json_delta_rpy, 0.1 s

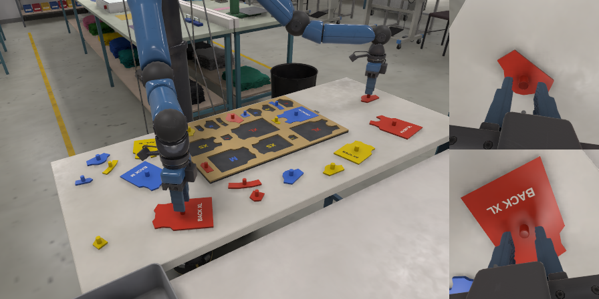R 532 -504 46, 0 0 -100, 54 -84 0, 30. L 591 485 43, 0 0 -100, 24 -97 0, 30. Base. Camera 1100 -909 630, -60 60 -53, 73 68 -4

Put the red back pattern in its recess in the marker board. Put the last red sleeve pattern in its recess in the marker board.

{"right": {"position": {"x": -0.3, "y": -0.8, "z": -6.0}}, "left": {"position": {"x": 0.6, "y": -0.1, "z": -5.1}}}
